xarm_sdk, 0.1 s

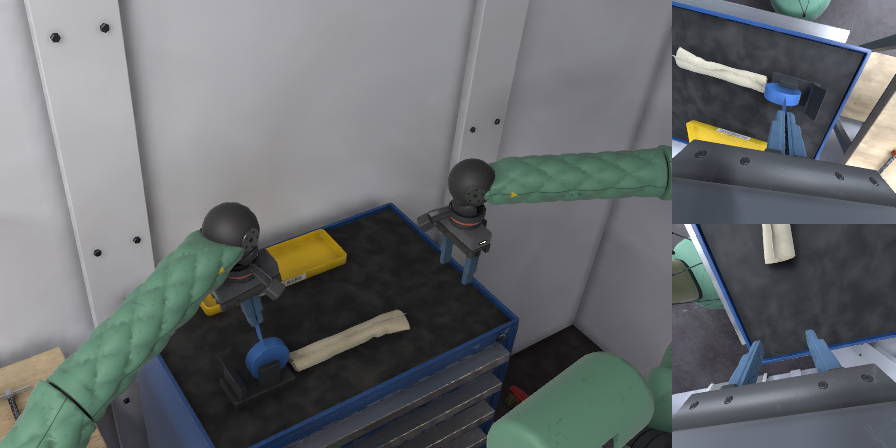R 591 -236 120, 0 0 -100, 100 1 0, 60. L 605 204 182, 0 -17 -99, -2 99 -17, 1. Base. Camera -258 606 1148, 66 -42 -62, -51 -86 4
right.set_servo_cartesian([591.1, -235.5, 120.2, -180.0, 0.1, 90.3])
right.set_gripper_position(460)
left.set_servo_cartesian([605.0, 203.7, 181.8, -170.2, 0.0, -178.8])
left.set_gripper_position(11)
base.move(0.0, 0.0, 0.0)

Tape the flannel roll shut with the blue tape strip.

right.set_servo_cartesian([591.9, -235.9, 119.7, -179.9, -0.1, 90.3])
right.set_gripper_position(456)
left.set_servo_cartesian([606.2, 161.8, 180.2, -170.2, 2.6, -170.8])
left.set_gripper_position(0)
base.move(0.1, -0.1, 0.0)
